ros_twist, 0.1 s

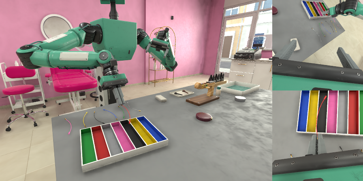R 617 -364 97, 57 -6 -82, -11 -99 -1, 3. L 461 36 283, 31 -76 -58, -79 -54 30, 110. Camera 1073 -680 313, -72 63 -29, 66 75 -2

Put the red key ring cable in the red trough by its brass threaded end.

right_twist: {linear: {x: 0.034, y: -0.249, z: -0.021}, angular: {x: 0.03, y: 0.04, z: 0.12}}
right_gripper: {position: 0.000}
left_twist: {linear: {x: 0.000, y: 0.000, z: 0.000}, angular: {x: 0.00, y: 0.00, z: 0.00}}
left_gripper: {position: 0.110}
